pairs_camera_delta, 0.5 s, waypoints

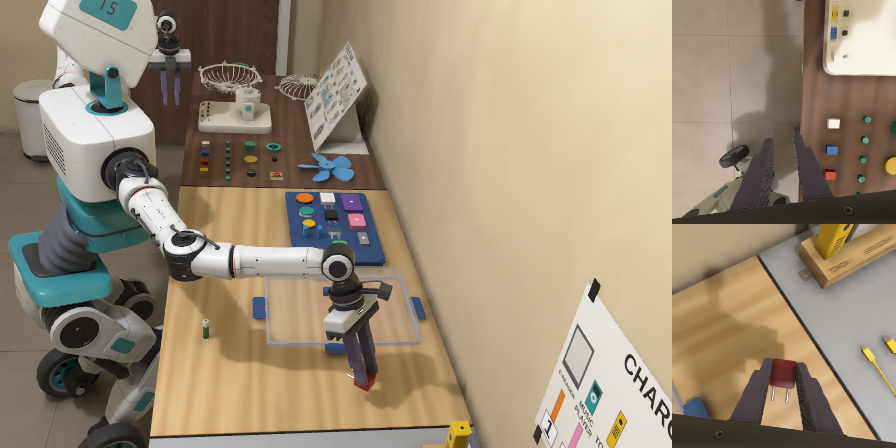R 63 308 1401, 22 91 35, -53 42 -74, 32. L -539 -404 2224, -10 83 55, 95 -8 29, 26. Base. Camera 1091, 10 -83 -55

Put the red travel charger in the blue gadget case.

R: position x=-7 y=-79 z=+50 rotation rx=+2.2 ry=-15.4 rz=-10.1 grip=-11 | L: position x=+0 y=+0 z=+0 | base forward=+0 left=+0 turn_left=+0.0
